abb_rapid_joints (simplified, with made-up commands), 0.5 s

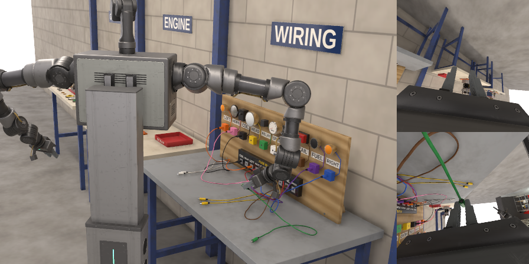R joints -19 88 -83 100 46 33 36, 153 -477 146, 49 64 -59, -82 56 -6, 12. L joints 19 84 -84 110 20 -14 70, 383 487 138, 69 -18 -71, 26 97 0, 30. Torso joints 936. Base. Camera -1596 -484 865, 95 12 -27, 13 -99 3
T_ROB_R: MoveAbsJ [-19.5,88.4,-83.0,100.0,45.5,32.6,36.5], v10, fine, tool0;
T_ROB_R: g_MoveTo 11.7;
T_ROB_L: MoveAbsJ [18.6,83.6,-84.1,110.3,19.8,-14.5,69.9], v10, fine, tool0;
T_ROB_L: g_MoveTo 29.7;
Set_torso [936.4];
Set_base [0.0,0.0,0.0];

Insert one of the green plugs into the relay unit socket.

T_ROB_R: MoveAbsJ [-16.5,89.0,-78.8,111.7,52.2,11.1,48.2], v300, fine, tool0;
T_ROB_R: g_MoveTo 0.0;
